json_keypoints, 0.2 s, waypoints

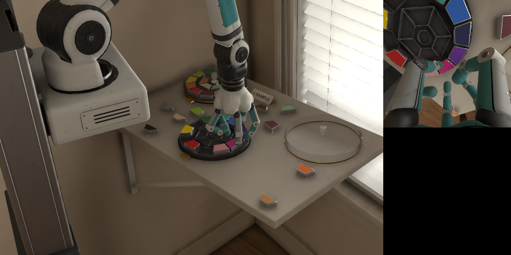R 453 134 56, 0 0 -100, 37 -93 0, 41, tips 0 -28 146, 26 -9 108, 17 23 146, -17 23 146, -25 -9 108. Base. Camera -103 -1139 956, 27 80 -53, 93 -37 -8
{"arm": {"points": [453.7, 134.0, 176.2, 441.9, 162.8, 56.3, 464.5, 105.8, 56.1], "thumb": [0.0, -28.4, 146.4], "index": [25.7, -8.6, 108.2], "middle": [16.9, 23.2, 146.2], "ring": [-16.6, 23.4, 146.3], "little": [-25.5, -8.7, 108.1]}, "base": [0.0, 0.0, 0.000]}

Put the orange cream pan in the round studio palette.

{"arm": {"points": [471.0, 109.0, 178.3, 453.5, 134.5, 58.4, 487.3, 83.6, 58.2], "thumb": [0.0, -28.9, 146.5], "index": [26.0, -8.8, 108.9], "middle": [16.6, 23.1, 146.1], "ring": [-16.7, 23.7, 146.5], "little": [-25.7, -8.4, 108.8]}, "base": [-0.6, -0.3, 0.000]}
